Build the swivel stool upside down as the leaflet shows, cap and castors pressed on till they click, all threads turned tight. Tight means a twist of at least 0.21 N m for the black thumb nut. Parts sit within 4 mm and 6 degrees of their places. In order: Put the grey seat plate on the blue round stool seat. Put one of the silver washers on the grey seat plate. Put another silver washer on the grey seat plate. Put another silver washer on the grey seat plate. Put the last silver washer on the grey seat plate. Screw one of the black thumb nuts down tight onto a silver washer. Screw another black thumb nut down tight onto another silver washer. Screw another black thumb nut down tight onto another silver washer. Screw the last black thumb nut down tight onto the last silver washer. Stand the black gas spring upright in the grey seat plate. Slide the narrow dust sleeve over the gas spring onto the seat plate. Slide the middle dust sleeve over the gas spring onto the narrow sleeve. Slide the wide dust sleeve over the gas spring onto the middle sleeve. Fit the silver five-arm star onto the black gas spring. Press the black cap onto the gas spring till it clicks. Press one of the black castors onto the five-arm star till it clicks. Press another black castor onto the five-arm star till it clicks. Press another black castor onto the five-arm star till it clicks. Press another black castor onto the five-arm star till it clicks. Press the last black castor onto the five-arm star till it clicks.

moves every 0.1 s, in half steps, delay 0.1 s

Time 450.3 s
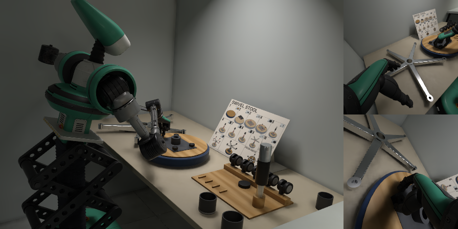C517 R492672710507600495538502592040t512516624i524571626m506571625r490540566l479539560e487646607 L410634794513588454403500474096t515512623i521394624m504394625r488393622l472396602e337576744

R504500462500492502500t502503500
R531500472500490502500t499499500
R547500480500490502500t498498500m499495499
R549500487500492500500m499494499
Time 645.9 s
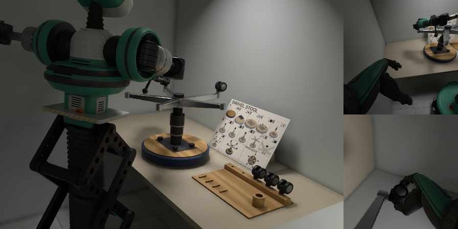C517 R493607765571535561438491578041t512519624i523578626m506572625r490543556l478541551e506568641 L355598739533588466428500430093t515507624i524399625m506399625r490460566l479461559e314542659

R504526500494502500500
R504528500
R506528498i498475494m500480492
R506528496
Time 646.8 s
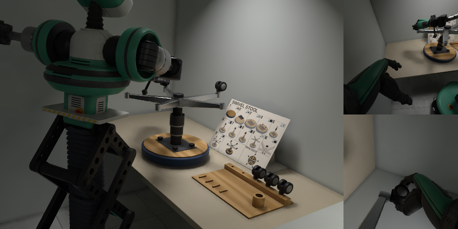C517 R493609765572535560439492578041t508520623i522578625m504573625r490543556l478541551e503569641 L355598739533588466428500430093t515507624i524399625m506399625r490460566l479461559e314542659

R509492488498500504500
R513482483
R509474484500500502500
R505478488
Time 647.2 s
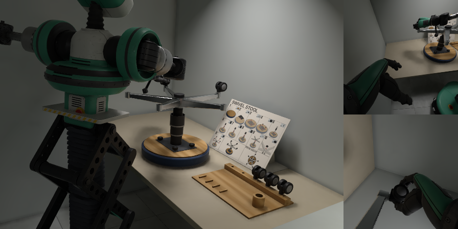C517 R494607764571536560438491578041t512519624i523578626m505573625r490543556l478541551e508568640 L355598740533588465428500430093t515507624i524399625m506399625r490460566l479461559e314542659

R502488494t504540485m500481493
R502498498500502500500
hold
hold
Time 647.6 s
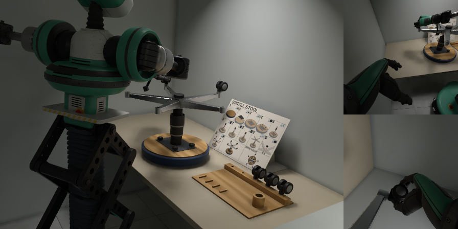C517 R495604762571536561439489578041t514519624i523578626m505572624r490543556l478541551e510567639 L355598739533588466428500430093t515507624i524399625m506399625r490460566l479461559e314542659

Rt502541485m500482494
hold
Rt500524494i499486498m500490497
R500502498t500502500i500499500m500499500
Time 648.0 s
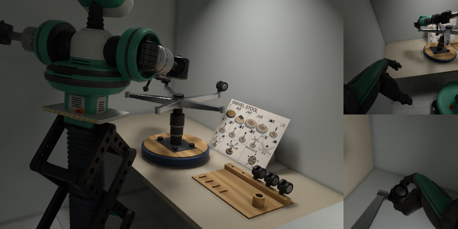C517 R495604762571536560439489578041t514519624i523578626m506572624r490543556l478541551e510567639 L355598739533588465428500430093t515507624i524399625m506399625r490460566l479461559e314542659

Rt500499500i500501500m500501500
Rt500499500i500501500m500502500
R502490500t500498500i500501500m500502500
R500474500t500498500i500501500m500502500
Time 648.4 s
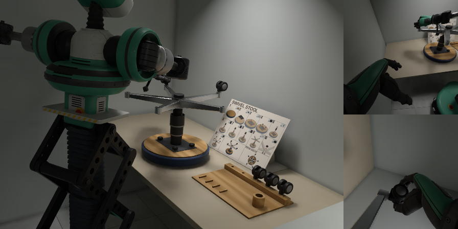C517 R495604762571536560439489578046t513517624i524581626m505574625r490543556l478541551e510568639 L355598739533588465428500430093t515507624i524399625m506399625r490460566l479461559e314542659

R504458498t501492500i500506500m500508500r500499502l500499502
R512446491500502504500t501490500i500511500m501511501r500500504l500499503
R533448482503510510500t501493500i500507500r500499504
R566462467507522522500i500501499r500497504l501498504e547486474
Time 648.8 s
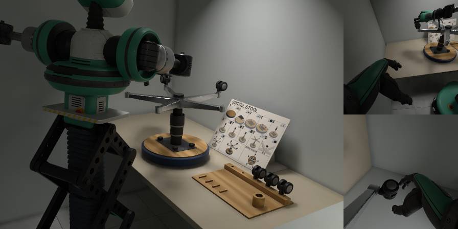C517 R497595761571538559440488579064t514508624i524590626m506584625r490542559l478541554e513564638 L355598739533588465428500430093t515507624i524399625m506399625r490460566l479461559e314542659

R594472455510532530500i500496500r500498504
R608476448510538536500r500499505l501499503
R607480444510538538500i500498500r500501503
R603482443510540538500r500500502l500500502e546504456
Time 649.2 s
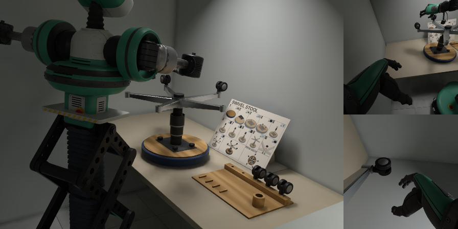C517 R516590751573551545464472589065t515507624i524587626m506586626r490540565l479539558e523563631 L355598739533588465428500430093t515507624i524399625m506399625r490460566l479461559e314542659

R601486437510540538500e546500454
R600486429510538536500e545502446
R600490419510536534500e547504438
R600492413508536534500e545502432
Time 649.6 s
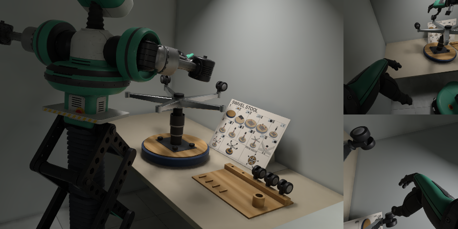C517 R538587737568567530499460592065t515507624i524586625m506586626r490540566l478539559e534564621 L355598739533588465428500430093t515507624i524399625m506399625r490460566l479461559e314542659

R597498407508534532500e542500428
R593496405508532530500
R591500401508530530500
R589502399508532530500
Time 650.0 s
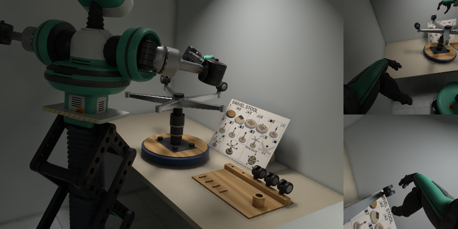C517 R557587717556580520529458586065t515507624i524586625m506586626r490540566l478539559e543564605 L355598739533588465428500430093t515507624i524399625m506399625r490460566l479461559e314542659

R587506397508534532500
R583512398508534534500e520484419
R581520396508536536500
R577530396510538536500
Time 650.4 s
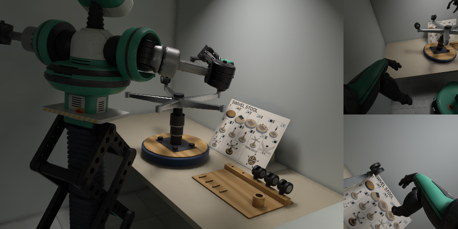C517 R575590696540591514558463572065t515507624i524586625m506586626r490540566l478539559e548563587 L355598739533588465428500430093t515507624i524399625m506399625r490460566l479461559e314542659

R571544396508532532500
R563556399505522520500
R553566401503512512500
R543578406500506506500
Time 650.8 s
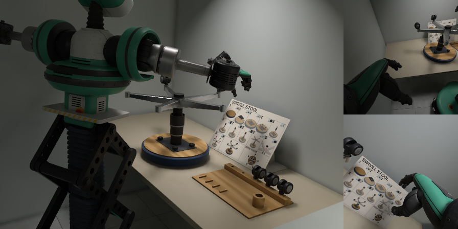C517 R589600674525596512578473557065t515507624i524586625m506586626r490540566l478539559e550560570 L355598739533588465428500430093t515507624i524399625m506399625r490460566l479461559e314542659

R537586410500504502500
R530596414500502502500
R524600417500502502500
R520604419500502502500
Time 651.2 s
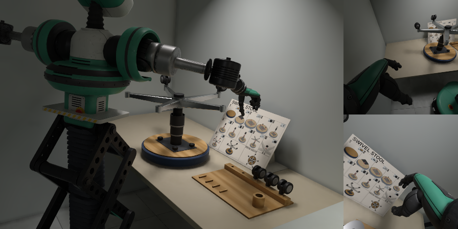C517 R596619655522597512580475555065t515507624i524586625m506586626r490540566l478539559e548556556 L355598739533588466428500430093t515507624i524399625m506399625r490460566l479461559e314542659

R520604421500504502500
R520604421500504502500
R520604421500502502500
R520604421500502502500
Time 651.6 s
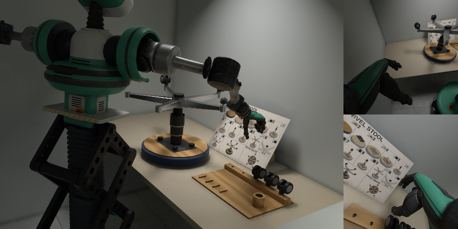C517 R600641638521597512581476553065t515507624i524586625m506586626r490540566l478539559e546555551 L355598739533588466428500430093t515507624i524399625m506399625r490460566l479461559e314542659

R518600425
R517590431500502502500
R513574445
R508554466502502502500
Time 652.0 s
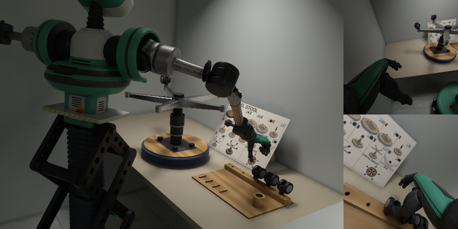C517 R604662623519597512582478552065t515507624i524586625m506586626r490540566l478539559e545560551 L355598739533588466428500430093t515507624i524399625m506399625r490460566l479461559e314542659

R505532482
R502512494500502500500
hold
hold
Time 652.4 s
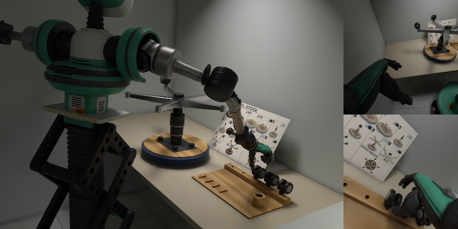C517 R605668620519597512583478552065t515507624i524586625m506586626r490540566l478539559e544565551 L355598739533588466428500430093t515507624i524399625m506399625r490460566l479461559e314542659

hold
hold
R502508500500500498500e502502508
R502518500
R502528502
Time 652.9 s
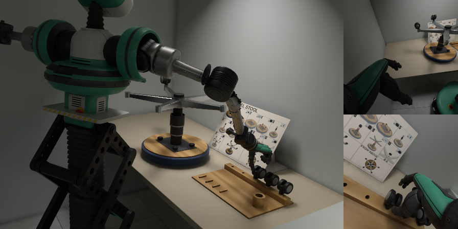C517 R605668620519597512583477552065t515507624i524586625m506586626r490540566l478539559e545565552 L355598739533588466428500430093t515507624i524399625m506399625r490460566l479461559e314542659

R500534500500498500500
R500528500
R500520500
R500510500
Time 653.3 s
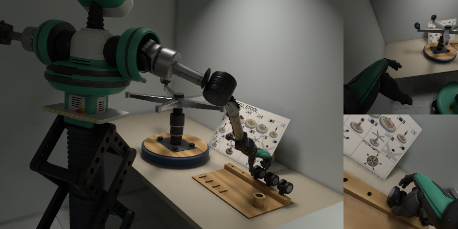C517 R605675620519597512582477552065t515507624i524586625m506586626r490540566l478539559e544570555 L355598739533588466428500430093t515507624i524399625m506399625r490460566l479461559e314542659

hold
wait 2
Rt500506500i500495500m500494500
Rt500512500i500489500m500489500
Rt500512500i500488500m500488500
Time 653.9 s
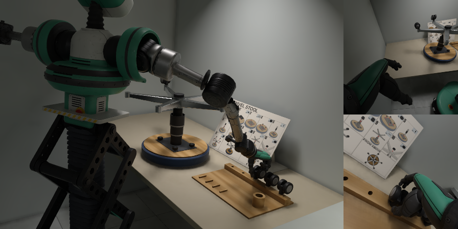C517 R605676620520597512582477552062t515508624i524585625m506585626r490540566l478539559e544571555 L355598739533588466428500430093t515507624i524399625m506399625r490460566l479461559e314542659

Rt500511500i500488500m500487500
Rt501508499i500497499m500495498
Rt503529493i499489497m499488495r500501498l501501498
Rt505547483i498480494m499480491r500500497
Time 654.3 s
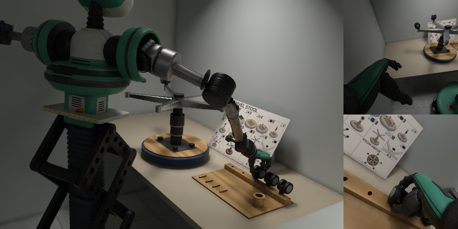C517 R605676620520597512582477552048t515513625i524576626m507576627r490540566l478539559e544571555 L355598739533588466428500430093t515507624i524399625m506399625r490460566l479461559e314542659

Rt505550480i497476494m499476491r500500497l501501497
Rt505551479i497473493m499473490r500500497
Rr500500497l500500498
Rr500500497l500500498
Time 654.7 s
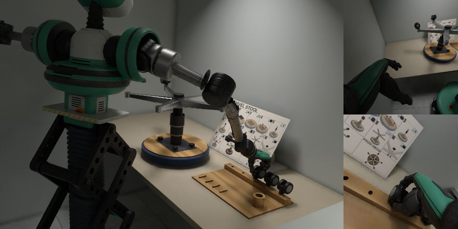C517 R605676620519597512582477552045t515516624i522576625m506576625r490540562l479540556e544571555 L355598739533588466428500430093t515507624i524399625m506399625r490460566l479461559e314542659

Rt505551478i499475493r500500497l500500498
hold
R502494500r500501497l500501498
R502480500
R502466500t505549480i499477494m499476491l500501498
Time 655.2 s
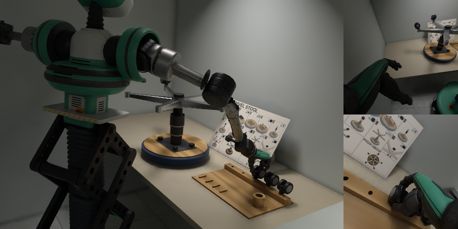C517 R605675620519597512582477552045t515516625i523575625m506576625r490541558l478540553e544570555 L355598739533588466428500430093t515507624i524399625m506399625r490460566l479461559e314542659

R500458502m499475491r500501499
R502446506t506552478i498475493m499474490l500501499
R503430510500498500500t504545483i498478495m500478492r500501499
R505408512500496500500t504541487i498481496m500480494r500501499
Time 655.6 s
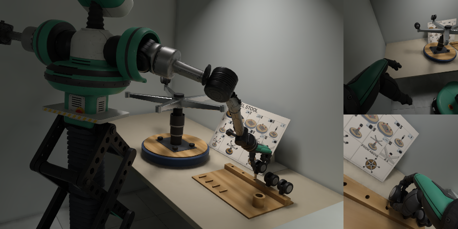C517 R605667620520597512582477552045t514516625i524575625m506576625r490542556l478541551e545564552 L355598739533588466428500430093t515507624i524399625m506399625r490460566l479461559e314542659

R507386516500494500500t504545483i498479494m499477492
R509370520500494500500t505549480i498476494m499475491
R509364520500494500500t506551478i498475493m499474490
R509364520500494500500
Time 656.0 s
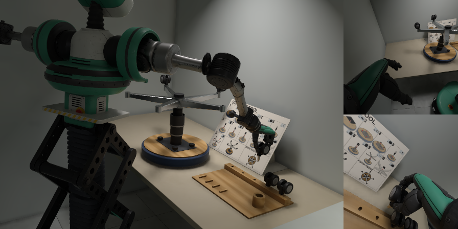C517 R607645623520597512580477555045t514516624i523575625m507576625r490543556l478542551e544550546 L355598739533588466428500430093t515507624i524399625m506399625r490460566l479461559e314542659

R509364522502494500500
R507366522502494502500m498473490e483456477
R509366520500494502500
R509364520500494500500
